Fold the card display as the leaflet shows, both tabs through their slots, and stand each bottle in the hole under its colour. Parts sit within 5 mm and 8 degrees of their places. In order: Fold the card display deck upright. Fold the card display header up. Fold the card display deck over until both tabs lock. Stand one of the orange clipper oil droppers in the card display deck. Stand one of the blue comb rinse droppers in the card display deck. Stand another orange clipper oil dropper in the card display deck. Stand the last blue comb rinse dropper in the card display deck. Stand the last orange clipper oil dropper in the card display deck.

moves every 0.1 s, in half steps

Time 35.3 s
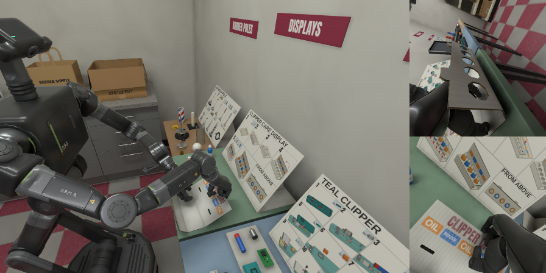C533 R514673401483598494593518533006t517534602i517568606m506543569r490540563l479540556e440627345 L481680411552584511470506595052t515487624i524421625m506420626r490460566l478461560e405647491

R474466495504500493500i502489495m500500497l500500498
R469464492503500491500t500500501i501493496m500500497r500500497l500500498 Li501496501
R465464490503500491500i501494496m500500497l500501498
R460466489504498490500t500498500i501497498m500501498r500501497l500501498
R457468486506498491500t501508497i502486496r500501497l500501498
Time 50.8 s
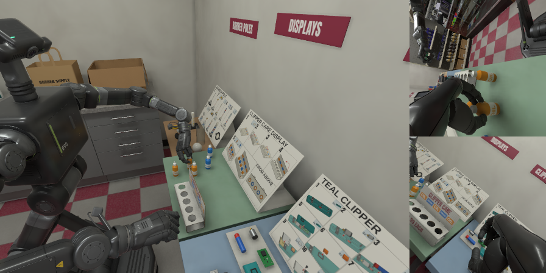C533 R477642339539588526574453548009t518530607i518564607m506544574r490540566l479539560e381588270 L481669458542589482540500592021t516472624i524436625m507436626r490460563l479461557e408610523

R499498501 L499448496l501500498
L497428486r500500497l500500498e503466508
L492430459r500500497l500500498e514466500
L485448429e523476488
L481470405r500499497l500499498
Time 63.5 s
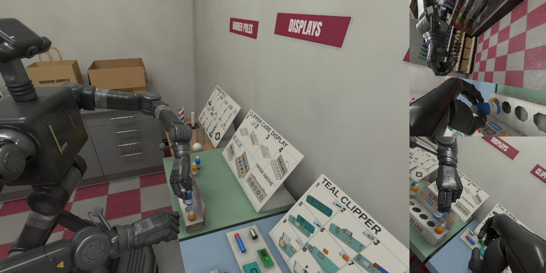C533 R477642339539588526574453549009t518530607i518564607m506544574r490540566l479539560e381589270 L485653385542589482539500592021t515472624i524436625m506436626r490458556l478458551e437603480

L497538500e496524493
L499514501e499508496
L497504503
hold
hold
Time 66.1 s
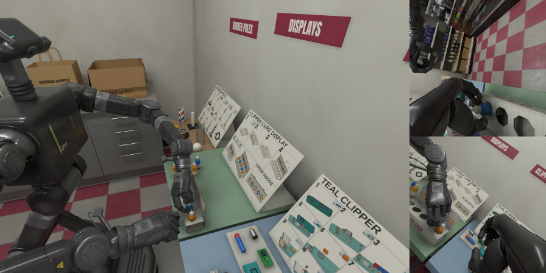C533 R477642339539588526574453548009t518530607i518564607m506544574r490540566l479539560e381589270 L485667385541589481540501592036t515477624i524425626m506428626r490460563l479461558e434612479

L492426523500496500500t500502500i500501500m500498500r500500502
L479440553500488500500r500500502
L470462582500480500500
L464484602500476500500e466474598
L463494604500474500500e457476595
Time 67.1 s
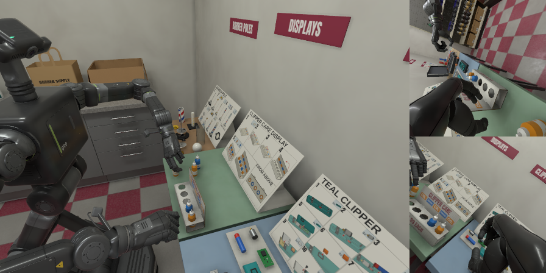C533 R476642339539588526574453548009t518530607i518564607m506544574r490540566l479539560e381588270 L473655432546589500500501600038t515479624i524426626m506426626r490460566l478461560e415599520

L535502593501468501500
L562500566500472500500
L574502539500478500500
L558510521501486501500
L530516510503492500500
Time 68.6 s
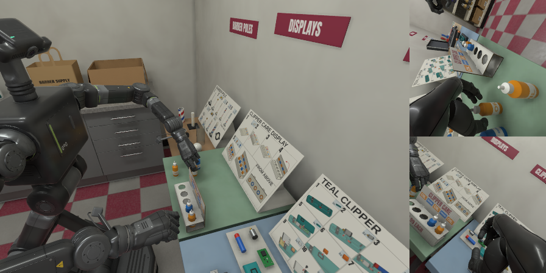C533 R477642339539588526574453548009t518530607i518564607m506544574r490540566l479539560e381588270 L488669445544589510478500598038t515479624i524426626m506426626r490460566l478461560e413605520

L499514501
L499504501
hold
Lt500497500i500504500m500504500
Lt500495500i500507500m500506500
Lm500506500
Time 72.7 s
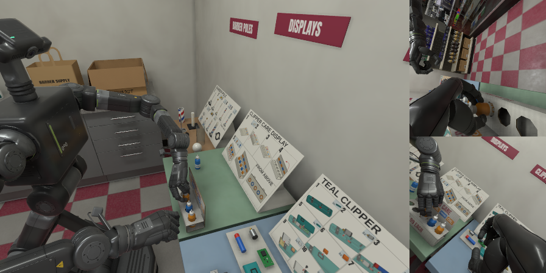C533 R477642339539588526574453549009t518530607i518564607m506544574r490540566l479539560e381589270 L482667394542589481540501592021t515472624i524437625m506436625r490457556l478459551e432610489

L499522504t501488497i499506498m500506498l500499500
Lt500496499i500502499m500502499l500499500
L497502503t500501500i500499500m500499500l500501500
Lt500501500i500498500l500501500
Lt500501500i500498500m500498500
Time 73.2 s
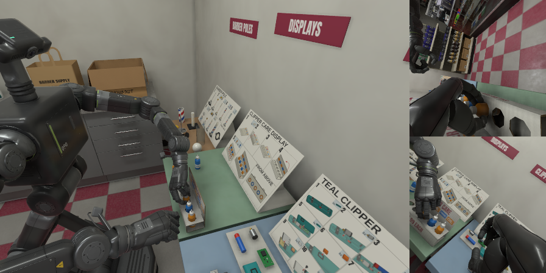C533 R477642339539588526574453548009t518530607i518564607m506544574r490540566l479539560e381589270 L482670395542589481540501592024t514475624i524436625m506435625r490457556l478459551e432612489

Lt500501500i500497500m500497500
Lt500504500i500493501m500495500r500501501l501500501
Li500492501m500495500r500501502l501502503
Lt501502500i500492501r500502506l501501505
Li500493501r500501504
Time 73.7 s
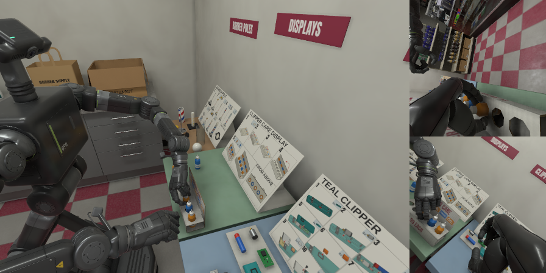C533 R477642339539588526574453548009t518530607i518564607m506544574r490540566l479539560e381589270 L481670395542589481540501592033t514478624i523431625m506430625r490458557l478461553e432612489

L499498501r500502506l500500502
L499488501i501495501r500501505l500500502
L499472501r500501503
L499446507i500501500r500500502
L493430518t500502500m500498500l501500502
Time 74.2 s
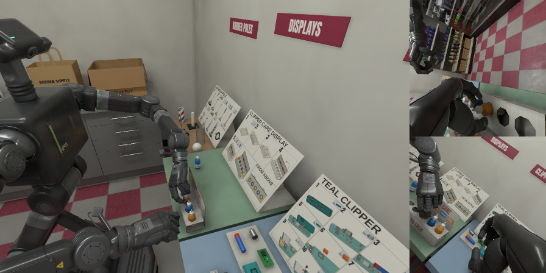C533 R477642339539588526574453548009t518530607i518564607m506544574r490540566l479539560e381589270 L481664395542589481540501592036t515478624i524425626m506429625r490460565l478461557e432609490

L484436548e488464550
L473460579e471474572
R497498503499500499500 L467482597l500500501e458486582
L464494602e450494583
L464500602e443498578
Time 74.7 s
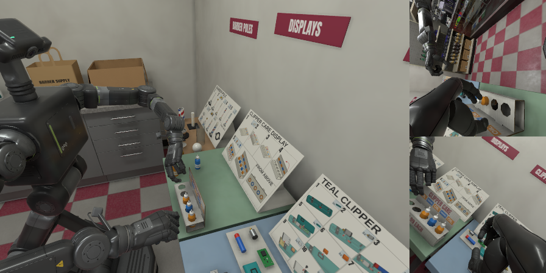C533 R477642339539588526574453549009t518530607i518564607m506544574r490540566l479539560e381589270 L476655412542589481540501592038t515480624i524426626m506427625r490460566l479461559e424603509

L467500602501502501500e440496573
L474500604
L481500605
L500500606
L521502599
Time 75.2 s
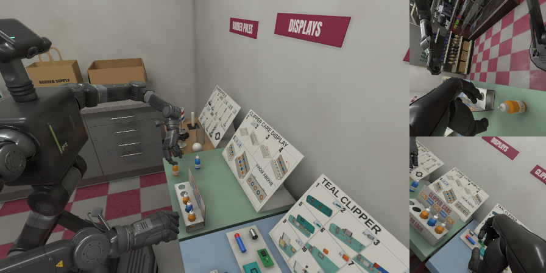C533 R476642339539588526574453549009t518530607i518564607m506544574r490540566l479539560e381588270 L469655440542589481540501592038t515480624i524426626m506427625r490460566l479461559e408603526

L552502581e496496504
L577502561
L587500540503500500500
L580502530
L554508519
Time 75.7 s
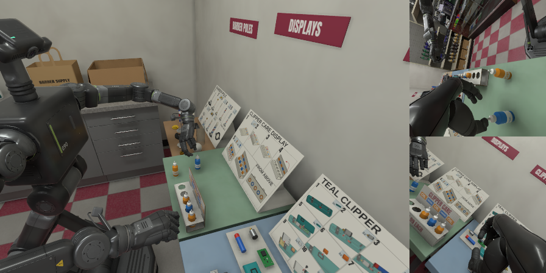C533 R477642339539588526574453549009t518530607i518564607m506544574r490540566l479539560e381588270 L486656457541589481541501591038t515480624i524426626m506427625r490460566l479461559e413604521

L526514508
L507512504
hold
hold
hold
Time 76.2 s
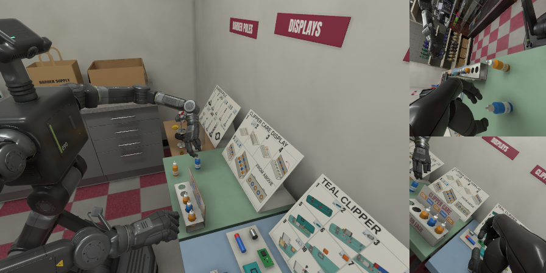C533 R476642339539588526574453549009t518530607i518564607m506544574r490540566l479539560e381588270 L492658459541589482540500592038t515480624i524426626m506427625r490460566l479461559e415605518

L497508500
L497522500
L499542501e500514494
L499552501e500518492
L497546500
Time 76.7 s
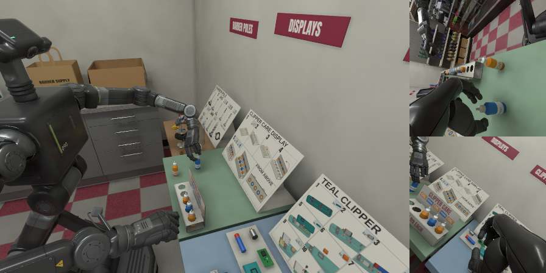C533 R477642339539588526574453549009t518530607i518564607m506544574r490540566l479539560e381588270 L491666459541589482540500592038t515480624i524426626m506427625r490460566l479461559e415608517

L497532500
R499498501 L500514500
hold
hold
Lt500497500i500504499m500502500
Lt500495500i500506499m500504500
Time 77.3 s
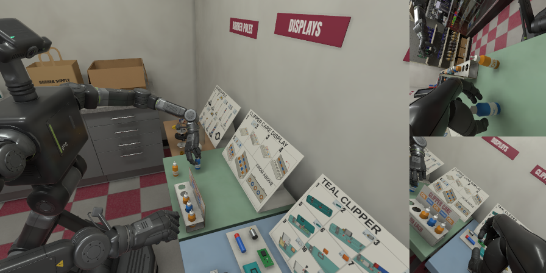C533 R477642339539588526574453549009t518530607i518564607m506544574r490540566l479539560e381588270 L492671458541589482540500592037t515479624i524427626m506427625r490460566l479461559e415610516

Li500506500m500504500
Lt500496500m500504500
Lt500496500i500504500m500504500
Lt500496500i500505500m500504500
Lt500496500i500505500m500504500
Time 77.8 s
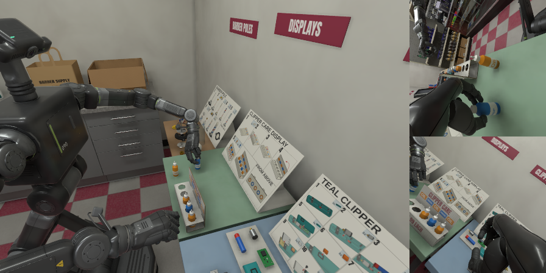C533 R477642339539588526574453549009t518530607i518564607m506544574r490540566l479539560e381588270 L492671458541589482540500592024t515473624i524434626m506434625r490460566l479461559e415610516

Lt500501500i500499500m500504500
Li500499500m500505500
Lt500492498i499505499m500502499
Lt501484496i499509498m500503498r500500497l500500497
Lt501487497i499506498m500502498l501500497
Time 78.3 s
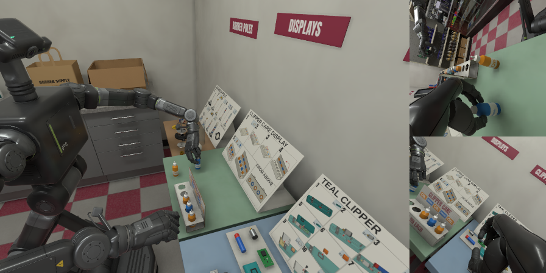C533 R477642339539588526574453549009t518530607i518564607m506544574r490540566l479539560e381588270 L492671458541589482540500592022t515473624i524436626m506436625r490460565l479461559e415610516

L499496501t501487497i499507498m500504498r500500497
L499486501m500505498r500500497l501499498
L497472500l500500498
L490452490r500500497l500500498
L483438475r500500497l500500498
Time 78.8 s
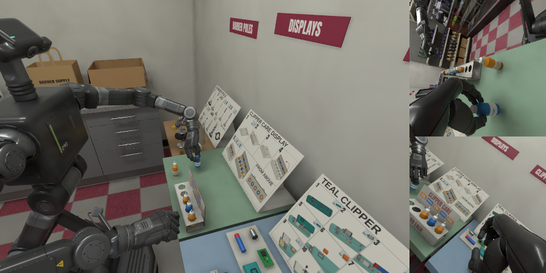C533 R477642339539588526574453549009t518530607i518564607m506544574r490540566l479539560e381588270 L491665457541589482540500592021t515472624i524436626m506436625r490460561l479460555e415608517

L468448449e494474514
L454472424r500499497l500499498e499482507
L445486410e503490500
L449488406499500499500e513492490
L457490404t502488497r499499499l500499499
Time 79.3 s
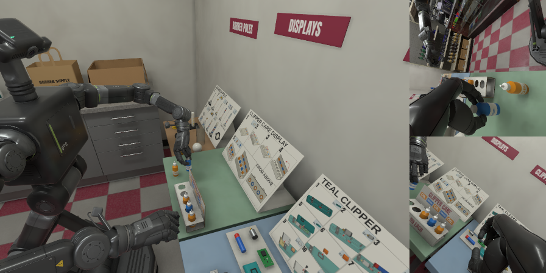C533 R477642339539588526574453549009t518530607i518564607m506544574r490540566l479539560e381588270 L480658438542589482540500592021t515472624i524436626m506436625r491459557l479459552e416604518

L468490401
L485488398
L499490398r500498499
L510494407e547494434
L513500421t502487497i499508498
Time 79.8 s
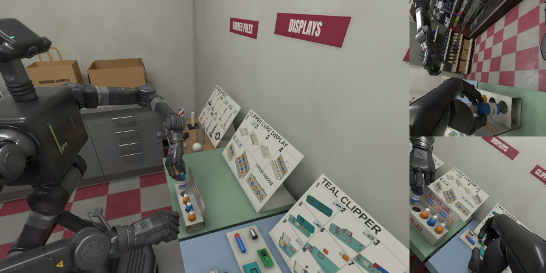C533 R477642339539588526574453549009t518530607i518564607m506544574r490540566l479539560e381588270 L477656411542589482540500592021t515472624i524436626m506436625r490457556l478458551e426603505

L509508450t502485496i499509497m500506498
L503516480t502483495i499510497m500507497
L500512497
L499504501i498510497
Lt502483495
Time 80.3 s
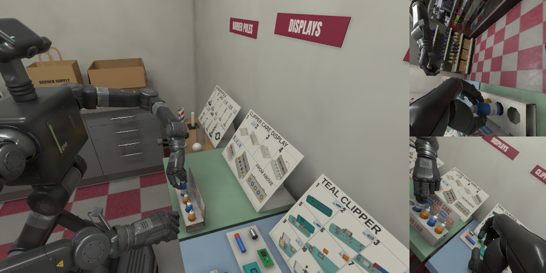C533 R477642339539588526574453549009t518530607i518564607m506544574r490540566l479539560e381589270 L478659404542589482540500592021t515472624i524436625m507436625r490457556l478458551e429605499

hold
hold
L497502503
L494510503
L496518504
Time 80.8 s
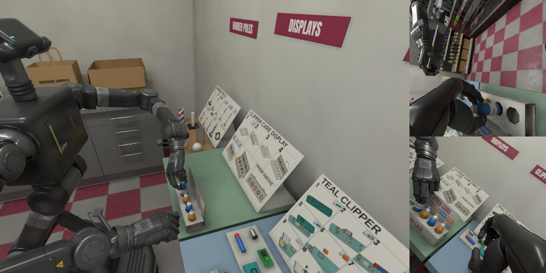C533 R477642339539588526574453549009t518530607i518564607m506544574r490540566l479539560e381589270 L478660404542589482540500592021t515472624i524436626m507436625r490457556l478458551e429605499

L497526503
L500534503499498504500
L501536501
L503530503499500504500
L500520503t502487497i499508498m499505499
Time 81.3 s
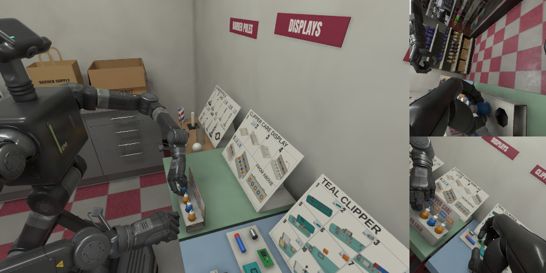C533 R477642339539588526574453549009t518530607i518564607m506544574r490540566l479539560e381589270 L479668405540590481540502592021t515472624i524436626m507436625r490457556l478458551e428611497

L500510503t501496499i500503499m500502499
Lt500501500i500499500m500499500
Lt500501500
L499500501t500501500i500498500m500498500
Lt500502500i500497500m500497500
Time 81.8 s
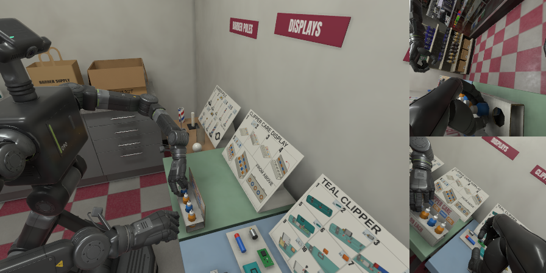C533 R477642339539588526574453549009t518530607i518564607m506544574r490540566l479539560e381589270 L479670405539590481540502592025t515475625i524436625m506435625r490457556l478458551e428612497

Lt500504500i500492500m500495500r500501501l500501501
Li500491500r500501502l500501504
Li500491500m500497500r500502506l500501503
Lt500500499r500501504l501501506
L499496501t500499500r500501507l501501504
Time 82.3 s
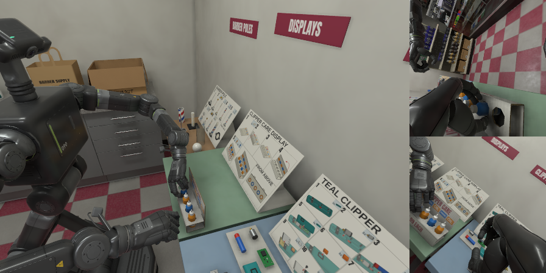C533 R477642339539588526574453549009t518530607i518564607m506544574r490540566l479539560e381589270 L479670405539590481540502592035t515478624i524427625m507429625r490459561l478460555e428612497

L499488501r500501505l501501504
L499472501i500501500r500501503e504480504
L497450506i500503500r500500501e504468513
L495432517t500502500i500501501m500498501r500500501e500462523
L482440547e484466545
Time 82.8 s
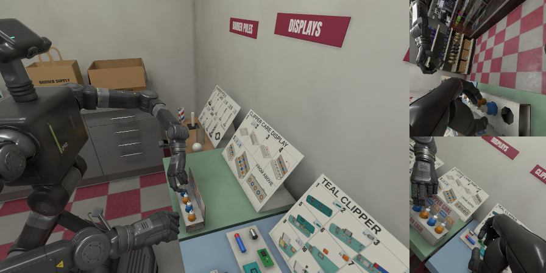C533 R477642339539588526574453549009t518530607i518564607m506544574r490540566l479539560e381589270 L478661406539590481540502592035t515478625i524427625m507429625r490460566l479461559e429606500

L473458574t500502500m500498500e464472568
L466480592500500497500
L463494598
L461500599
L463502595501500499500
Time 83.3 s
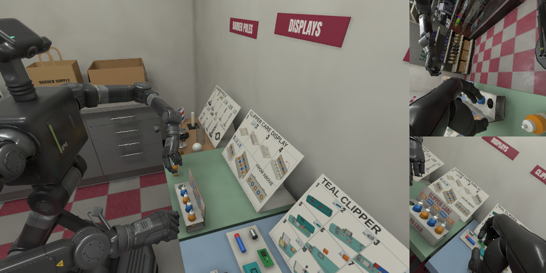C533 R477642340539588526574453549009t518530607i518564607m506544574r490540566l479539560e381588270 L470655429541589481540501592038t515479624i524426626m507427625r490460566l479461559e415603519

L467502588
L471504575e445490544
L482510550
L492516526
L499512510
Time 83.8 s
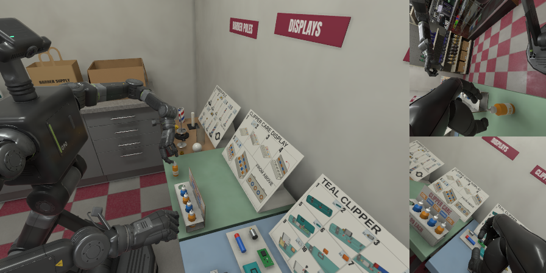C533 R476642339539588526574453549009t518530607i518564607m506544574r490540566l479539560e381588270 L464657445542589482540500592038t515479624i524426626m507427625r490460566l479461559e403602529

hold
L500500500501500499500
hold
hold
L499508501
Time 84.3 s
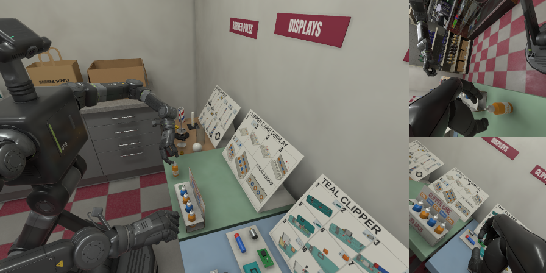C533 R476642339539588526574453549009t518530607i518564607m506544574r490540566l479539560e381588270 L464658445542589482540499592038t515479625i524426626m507427625r490460566l479461559e403602529

L499522501
L500542503499500501500
L500554503
L499548501
L499532501
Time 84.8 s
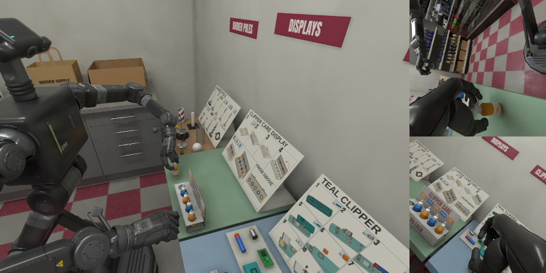C533 R477642339539588526574453549009t518530607i518564607m506544574r490540566l479539560e381588270 L464669446542589482539500592038t515479625i524426626m507427625r490460566l479461559e403607528

L499514501500502500500
hold
hold
Lt500497500i500505499m500502500
Lt500494500i500507499m500505500
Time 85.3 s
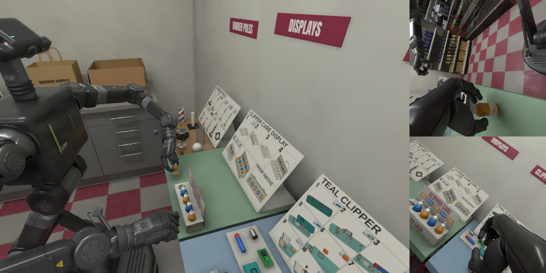C533 R476642339539588526574453549009t518530607i518564607m506544574r490540566l479539560e381588270 L464671445541589481540500592037t515479625i524427626m507427625r490460566l479461559e403608527

hold
Lt500495500i500504500m500505500
Lt500496500i500504500m500505500
Lt500495500i500504500m500505500
Lt500500499i500504500m499500500
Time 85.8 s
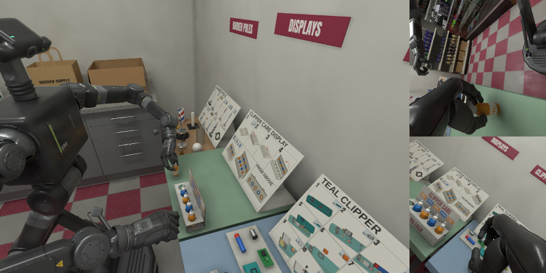C533 R476642339539588526574453549009t518530607i518564607m506544574r490540566l479539560e381588270 L464671446541589481540500592023t515473625i524435625m507434626r490460566l479461559e403608527

Lt500496499i500501500m500501500
Lt501489497i499503499m500504498r500500498l500500498
Lt501483495i499505498m500507497r500500497
L500498500t501487497m500506498r500500497l501500497
L500490500r500500497
